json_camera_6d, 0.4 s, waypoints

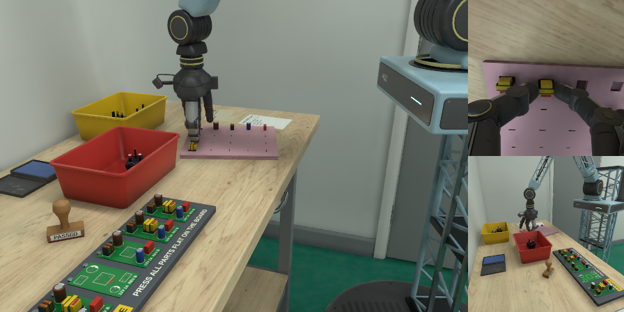R -104 -64 1160, 1 91 42, 3 -42 91, 18, tips 0 -21 176, 30 110 168, 0 20 178, -30 108 169. Camera 431, 0 -92 -39
{"arm": {"position": [-0.104, -0.064, 1.160], "rotation": [-0.999, -0.004, 0.033, 0.031, -0.416, 0.909], "gripper": 0.018, "thumb": [0.000, -0.021, 0.176], "index": [0.030, 0.110, 0.168], "middle": [0.000, 0.020, 0.178], "ring": [-0.030, 0.108, 0.169]}}

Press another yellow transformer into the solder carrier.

{"arm": {"position": [-0.106, -0.104, 1.132], "rotation": [-0.999, -0.006, 0.036, 0.035, -0.416, 0.909], "gripper": 0.003, "thumb": [0.000, -0.018, 0.175], "index": [0.030, 0.106, 0.170], "middle": [0.000, 0.015, 0.176], "ring": [-0.030, 0.106, 0.170]}}
